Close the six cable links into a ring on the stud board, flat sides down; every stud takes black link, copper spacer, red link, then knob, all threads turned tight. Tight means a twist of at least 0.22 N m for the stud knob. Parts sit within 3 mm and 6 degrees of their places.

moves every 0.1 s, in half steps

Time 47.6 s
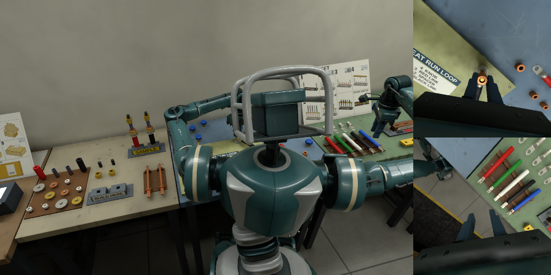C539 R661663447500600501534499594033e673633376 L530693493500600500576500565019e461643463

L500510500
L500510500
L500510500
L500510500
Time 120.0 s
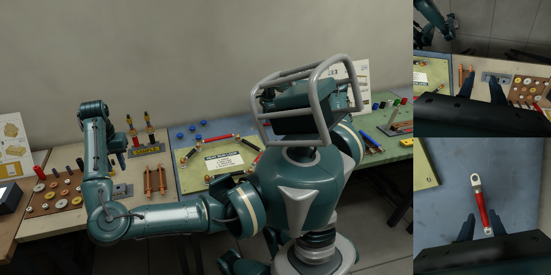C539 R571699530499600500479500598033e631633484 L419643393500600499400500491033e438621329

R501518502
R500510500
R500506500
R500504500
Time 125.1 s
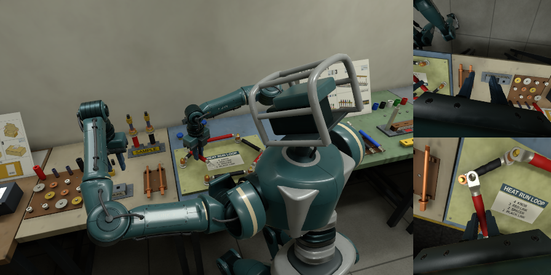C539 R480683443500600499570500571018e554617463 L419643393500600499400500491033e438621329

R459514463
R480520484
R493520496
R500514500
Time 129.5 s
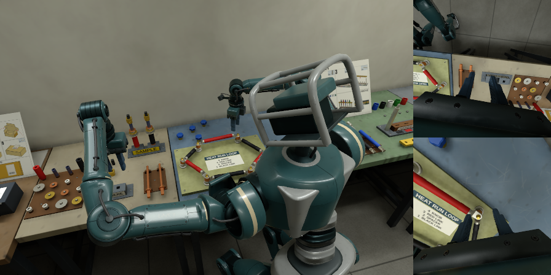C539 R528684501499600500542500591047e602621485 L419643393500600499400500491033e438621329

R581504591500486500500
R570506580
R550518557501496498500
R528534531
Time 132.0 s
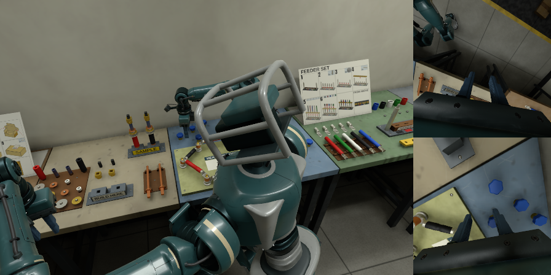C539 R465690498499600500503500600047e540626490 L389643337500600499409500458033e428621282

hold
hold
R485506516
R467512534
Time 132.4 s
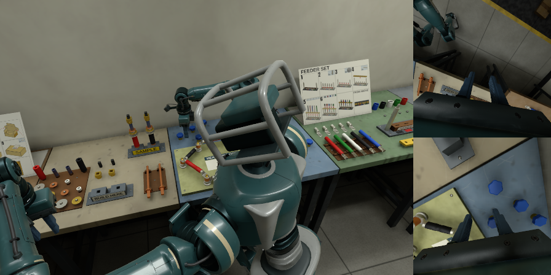C539 R464691499499600500503500600047e539627490 L389643337500600499409500458033e428621282

R455518545500498500500
R453518546
R464518535500498500500
R479518521
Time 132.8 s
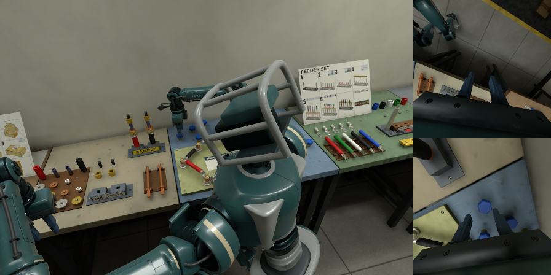C539 R455695508500600500501500600047e527632487 L389643337500600499409500458033e428621282

R491516510
R496512505
R499508502
hold
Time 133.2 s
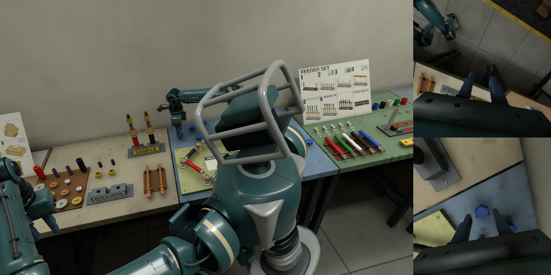C539 R454697510499600500501500600047e525633486 L389643337500600499409500458033e428621282

R500502500
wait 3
R500502500
R500506500
R500510500499498502500
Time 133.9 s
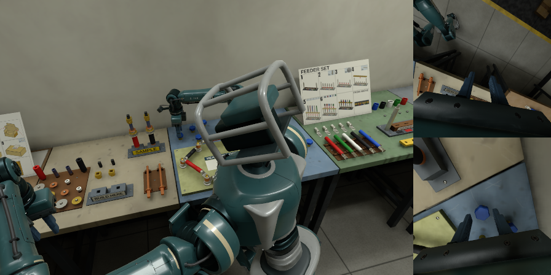C539 R454698509499600500501500600047e525634486 L389643337500600499409500458033e428621282

R502510501
R502508501
R500508500
R498510499
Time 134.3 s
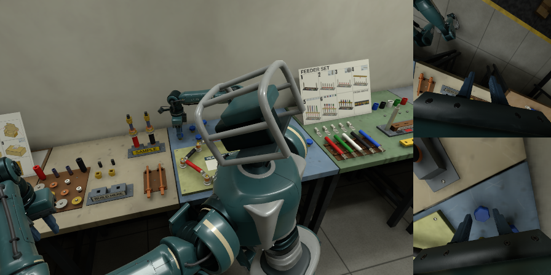C539 R454700510498600500500500600047e526635487 L389643337500600499409500458033e428621282

R498510499
R500508500
hold
hold
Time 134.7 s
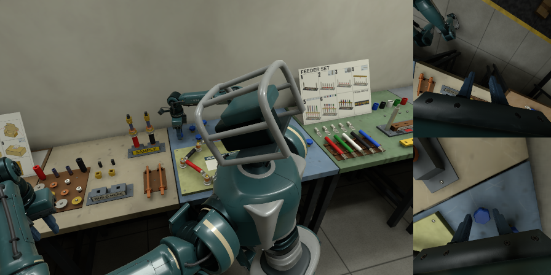C539 R454702510498600500500500600047e526635487 L389643337500600499409500458033e428621282

hold
R500500500500500500475
hold
hold
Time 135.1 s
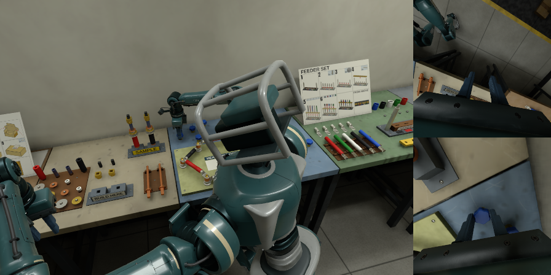C539 R454702510498600500500500600035e526635487 L389643337500600499409500458033e428621282

hold
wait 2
R501486498
R502464499
R503438497
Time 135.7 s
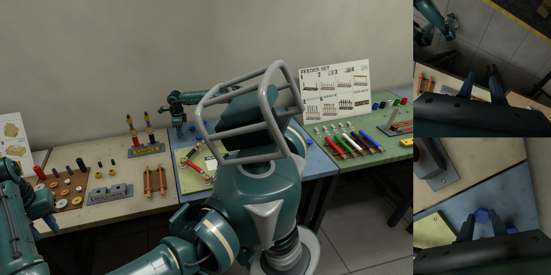C539 R454699509499600500500500600034e526634487 L389643337500600499409500458033e428621282

R504416495
R506408481
R508408459
R512424433e522450496
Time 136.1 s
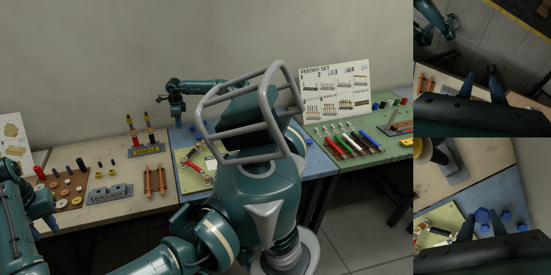C539 R455680505498600500500500600034e529625486 L389643337500600499409500458033e428621282

R514450406e526456497
R516478386
R517500374
R516512369
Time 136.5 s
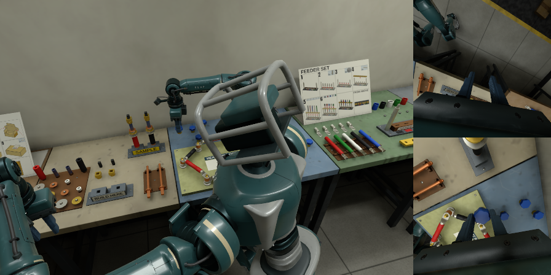C539 R458674482498600500500500600034e535618486 L389643337500600499409500458033e428621282

R514516369
R512518383
R510522405e481488488
R507524435
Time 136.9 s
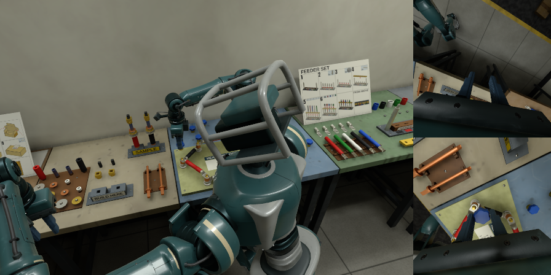C539 R461677458499600500500500600034e533615484 L389643337500600499409500458033e428621282

R502528465
R502526488
R501518498
R500510500
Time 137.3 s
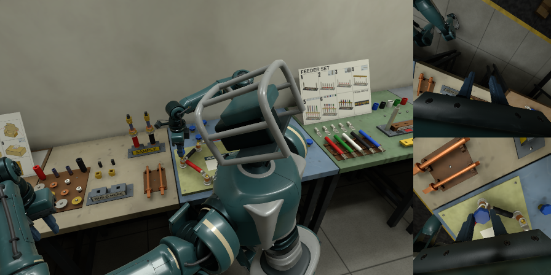C539 R462682453499600499500501600034e531616484 L389643337500600499409500458033e428621282

R500506500
R500504500
hold
hold
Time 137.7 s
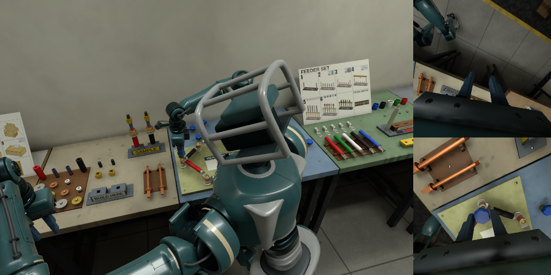C539 R462683453499600499500501600034e531617484 L389643337500600499409500458033e428621282

hold
R498500501501502498500
R498504501
R500508500
R500510500
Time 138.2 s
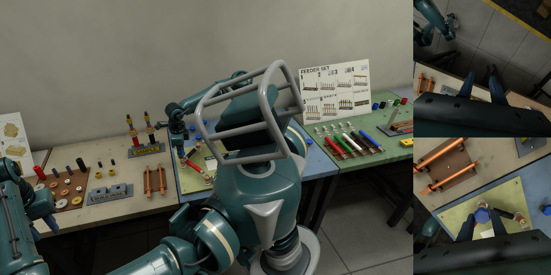C539 R462684453500600499501501600034e530617484 L389643337500600499409500458033e428621282

R500508500
R500508500
R500506500
hold
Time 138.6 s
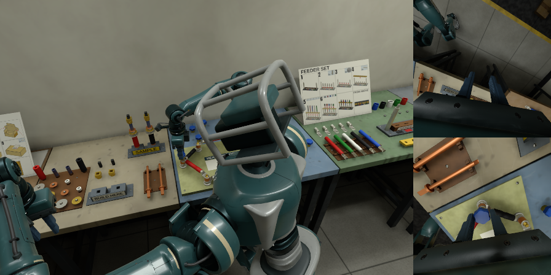C539 R462686453500600499501501600034e530618484 L389643337500600499409500458033e428621282

hold
R500502500500500500513
hold
hold
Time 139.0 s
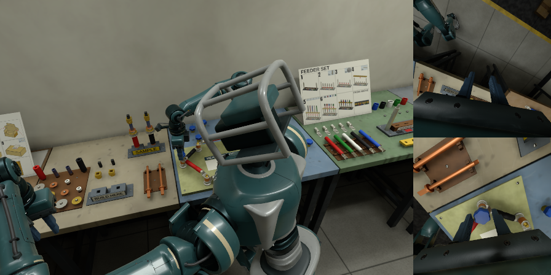C539 R462686453500600499501501600047e530618484 L389643337500600499409500458033e428621282

hold
R498488501
R494466507
R495458524500498500500
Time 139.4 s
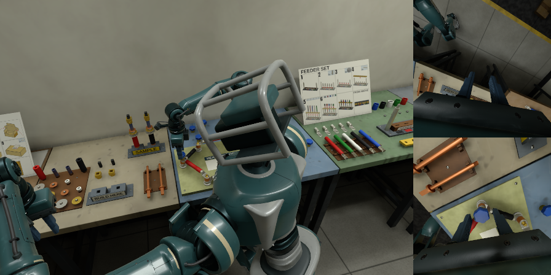C539 R461683454500600499501501600047e530617484 L389643337500600499409500458033e428621282

R500470548502496501500
R505492579500490500500
R512510606500480500500
R518524622500472500500
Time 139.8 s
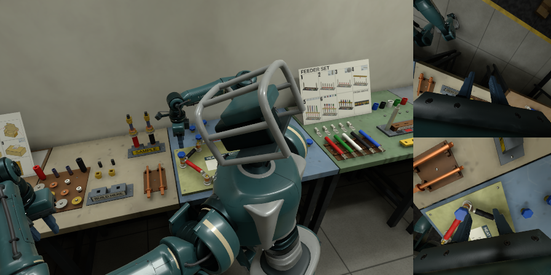C539 R462680469499600500493500600047e536619487 L389643337500600499409500458033e428621282

R520528629500470500500e534526519
R518528629500468500500
R516526628502468501500
R516526626502468501500
